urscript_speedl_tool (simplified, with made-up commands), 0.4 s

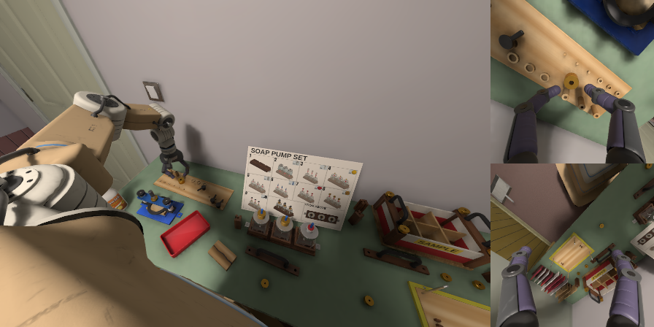R 408 270 -70, 0 100 0, -38 0 92, 126, tips 0 -74 146, 0 74 147. L -319 566 543, 0 100 -1, -96 -1 -28, 37, tips 0 27 146, 0 -26 146. Base. Head 38 42. Camera 626, 0 67 74, 100 0 0

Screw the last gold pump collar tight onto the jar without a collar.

right: speedl(in_tool([0.000, 0.000, 0.000, 0.00, 0.00, 0.00]), a=5)
right: rq_move(0)
right: set_thumb([0.000, 0.000, 0.000])
right: set_index([0.000, 0.000, 0.000])
left: speedl(in_tool([0.000, 0.000, 0.005, 0.00, 0.00, 0.00]), a=5)
left: rq_move(180)
left: set_thumb([0.000, 0.000, 0.000])
left: set_index([0.000, 0.000, 0.000])
set_base([0.000, 0.000, 0.000])
set_head([0.00, 0.00])
